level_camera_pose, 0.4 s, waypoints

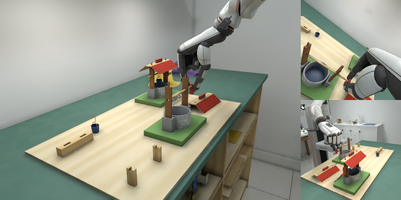R 137 226 777, -2 100 1, -83 -3 55, 1, tips 22 51 177, 23 82 178, 10 65 89, -14 61 79, -31 60 72. Base. Camera 361, -1 34 94, 100 2 0
R534556444498600501417497555001t500500500i500500500m500500500r500500500l500500500 B500500500

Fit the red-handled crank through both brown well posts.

R532557442496600501416497554000t501507498i501494498l501500500
